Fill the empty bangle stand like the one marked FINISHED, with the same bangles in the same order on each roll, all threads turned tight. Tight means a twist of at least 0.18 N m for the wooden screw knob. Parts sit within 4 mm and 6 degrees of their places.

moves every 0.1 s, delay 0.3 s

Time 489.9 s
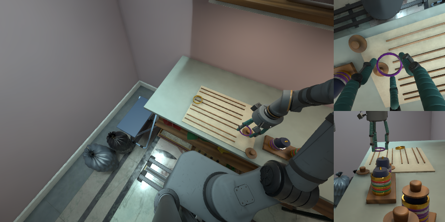C561 R616671314499600501400499508067e602549283

R549490483
R550492483
R549494484
R544497485
R534499488
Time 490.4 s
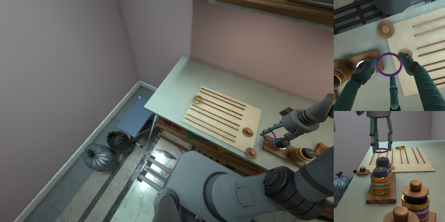C561 R643665304499600501400499508067e614550273

R524500492
R512500496
hold
hold
hold
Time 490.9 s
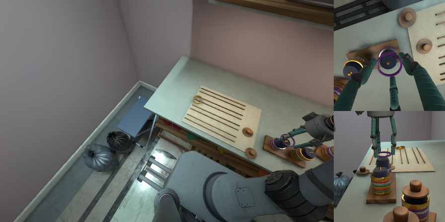C561 R662664297499600501400499508067e625554269

hold
hold
R500509500499500500500
R499518500
R499525501
R499527500
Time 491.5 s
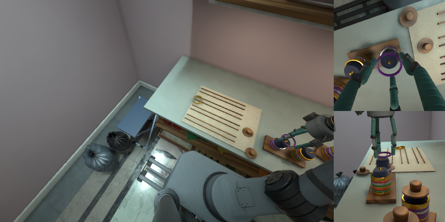C561 R662664297500600501400500508067e625554268

R500522500
R500513500
R500506500
hold
hold
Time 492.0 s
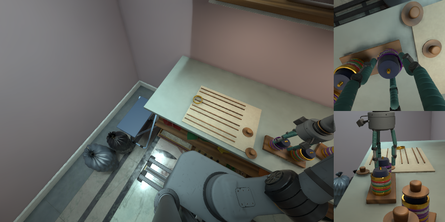C561 R662677297500600499400500508067e630560273

R501500500
hold
hold
hold
R500501500500500500510
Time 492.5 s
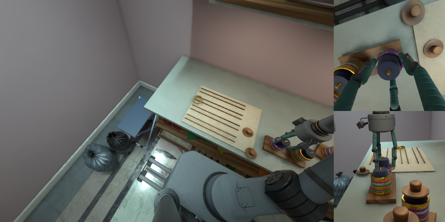C561 R662677297500600500400500508067e630560273

R500501500500500500509
hold
hold
hold
hold
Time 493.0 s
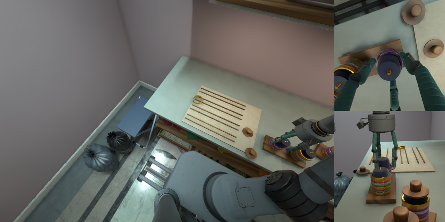C561 R662677297500600500400500508075e630560273

R499488500
R498476501
R491468506
R482467514
R471479524500500499500
R462494530
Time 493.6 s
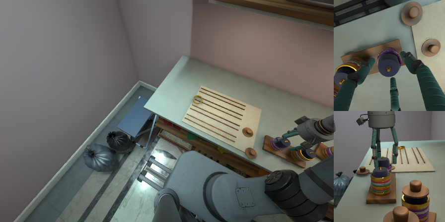C561 R661670298500600500400500508076e626556271

R459504532500500499500
R459507533
R459508533501499499500
R459508532
R459508531501500499500
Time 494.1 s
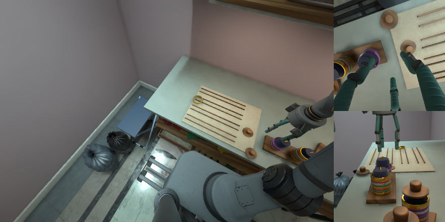C561 R646663310502600500400502508076e615551277

R459509532501500499500
R459509532501500499500
R460509532501500499500
R459509532502500499500
R459508532
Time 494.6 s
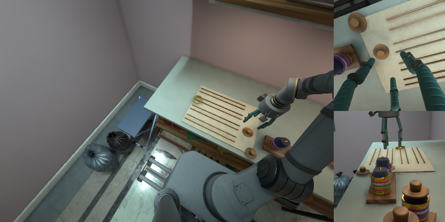C561 R623668328505600501400504508076e603551291

R459508532501500499500
R460509532501500499500
R460509532502499499500
R460509532
R459509532501500499500e474516521
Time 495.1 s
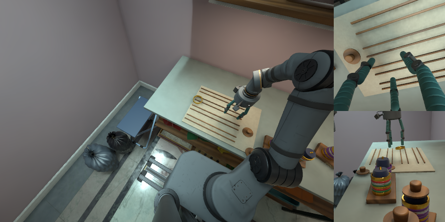C561 R598673348507600503401507508076e587556309

R459509532501500499500e472516523
R461509531502500499500e472516522
R459509532502500499500e470516522
R460508531e471517521
R464507529502500499500
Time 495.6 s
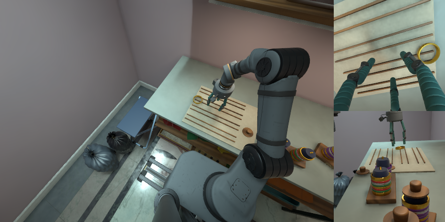C561 R576678366509599504401509508076e572565322

R473506523
R481504515
R491502508
R497501503501499500500
hold
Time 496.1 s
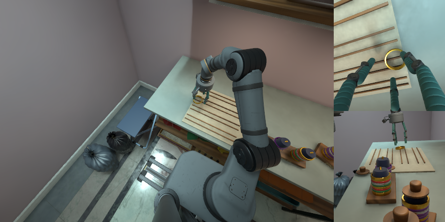C561 R559682380511599506401510509076e560572331

hold
R500507499500500499500
R500514499
R500516500500500499500
R501513501
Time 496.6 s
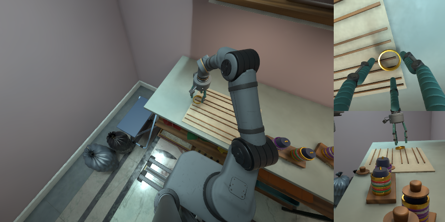C561 R556683382511599507401511508076e558574333

R501510501
R501506501
hold
R500501500
R500500500500500500487
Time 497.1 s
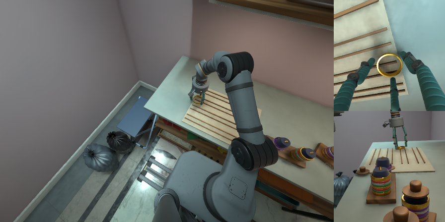C561 R557690382513599506401512508076e557577335

hold
hold
hold
hold
hold
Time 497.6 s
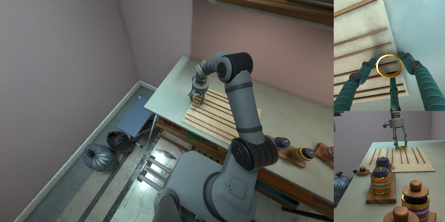C561 R557691382512599507401512508069e557578335

R501488497
R505477493
R519477482499500501500
R534484472
R542488467499500502500
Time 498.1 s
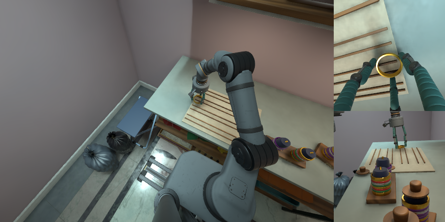C561 R558686380513599507401512508068e558574332

R542490466
R541491467498500501500
R542491467498500501500
R543491467498501502500
R543491466
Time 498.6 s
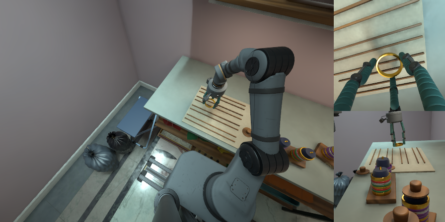C561 R576679365510599507401510508068e571564322

R542491467498500501500
R542491467499500501500
R541491467499500501500
R542491467498500502500
R542491467
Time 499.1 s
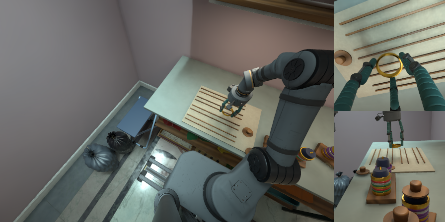C561 R599674347507600504401507508068e588556308

R543492467499501501500
R542492467499500501500
R542491467499500501500
R542491468499500501500
R543491467499500501500
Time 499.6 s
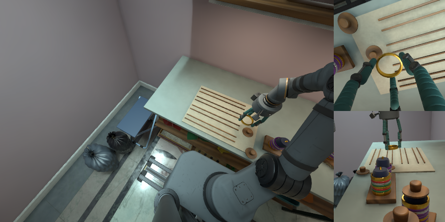C561 R623670328504600503400504508068e602552293

R542492467499500501500
R542493467499500501500
R542495468498500501500
R539497470
R530499477499500500500
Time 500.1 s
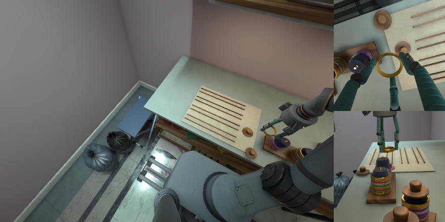C561 R645665310501600502400501508068e614551278

R520500484
R510500492
R503500498
R500500501500500500500
hold
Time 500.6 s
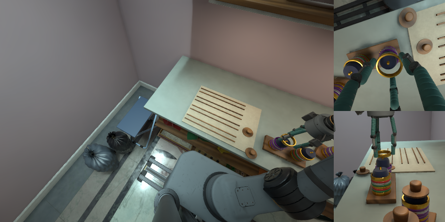C561 R662664297500600500400500508068e624554270

hold
R500507501
R500516502
R500522501
R500523501
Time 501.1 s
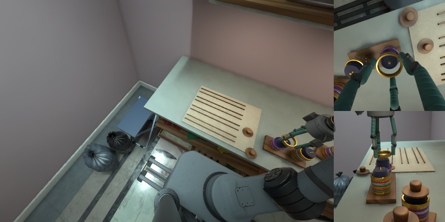C561 R662664297500600500400500508068e625554269

R500518500
R500511500500500500500
R500505500
hold
hold
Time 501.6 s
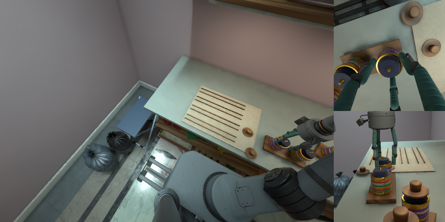C561 R662675297500600500400500508068e629559273

R501500500
hold
hold
hold
R500500500
hold
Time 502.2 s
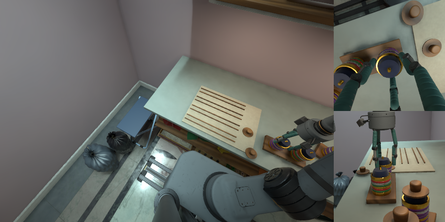C561 R662675297500600500400500508068e630559273

hold
hold
R500500500500500500510
R500500500500500500508
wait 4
R500489500
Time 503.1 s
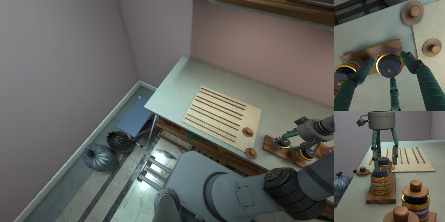C561 R662675297500600500400500508076e630559273

R497478500500500500466
R487470497
R474469492
R462483488
R454503486
R455520487
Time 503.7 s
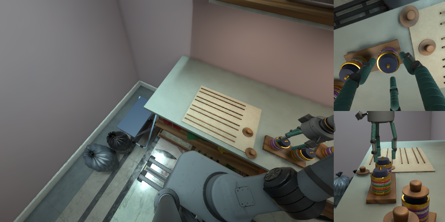C561 R660667297500600500400500508068e625554270

R458529488
R462532489
R465531490e502510513
R474524492e502511509
R483516493e501509506
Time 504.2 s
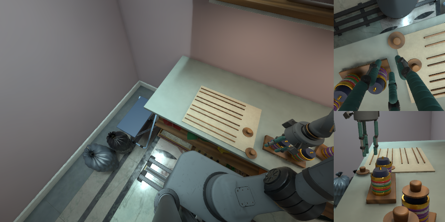C561 R637670290501600500400501508042e614547267

R491508497e500504502
R497503500
hold
hold
R501507499
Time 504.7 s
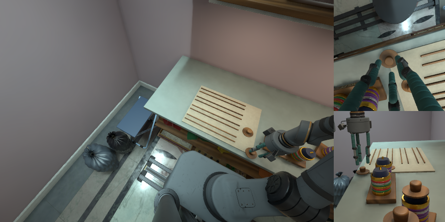C561 R625681287500600500400500508042e614552272

R502514499e508512506
R502516500e507514505
R500514499e504513502
R499511500e502511501
R500507500e501507499
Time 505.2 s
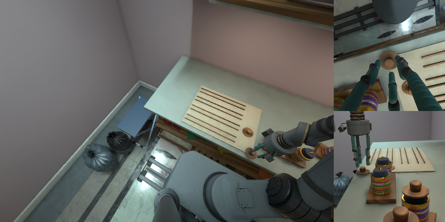C561 R625685286500600500400500508042e616554274

hold
hold
hold
R499500500500500500481
hold
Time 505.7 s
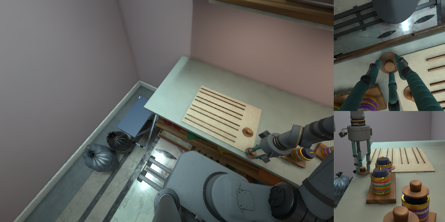C561 R625690287500600500400500508042e617559274

R500500500
hold
hold
hold
hold
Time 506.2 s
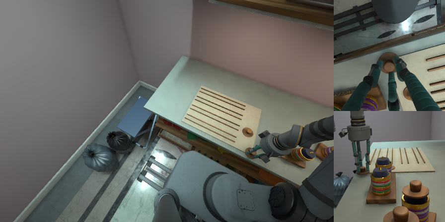C561 R625690287500600500400500508028e617559274

R500500500500500500495
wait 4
R501489500
R503477501e490484482
R511468505e489481475
R520462508
R526460511
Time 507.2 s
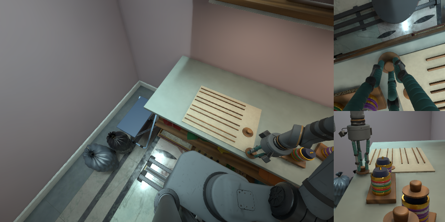C561 R625686286500600500400500508028e615555270

R530463513
R535469514
R539475516
R544485518
R546495519
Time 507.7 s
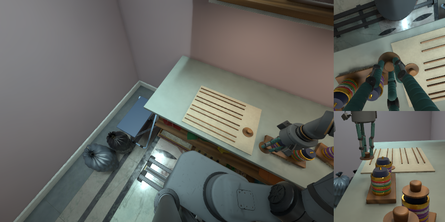C561 R636668291499600500400499508028e613549262

R546500518
R543500517
R533500513
R521501509
R511500505
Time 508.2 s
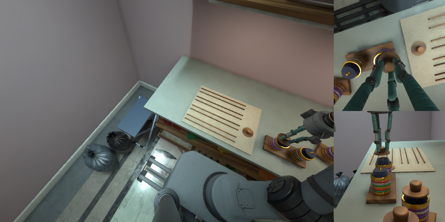C561 R659660300499600500400499508028e623554267

hold
hold
hold
R492501493
R485501486
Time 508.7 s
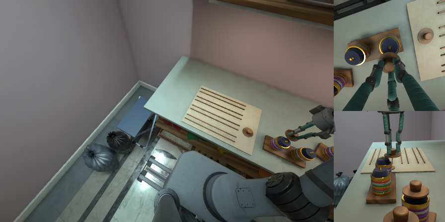C561 R670660304500600500400500508028e629559271

R482501484500500499500
R483501485
R489504491
R497506496
R500507499
